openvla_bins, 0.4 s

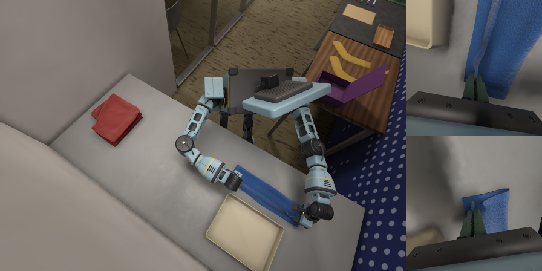R 182 266 1092, 17 19 97, 51 -86 8, 4. L 512 457 1008, -13 55 83, 53 -67 52, 3. Base. Camera 1907, 4 -43 -90

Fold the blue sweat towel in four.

130 122 122 126 127 129 9 131 122 122 128 128 128 9 128 128 128
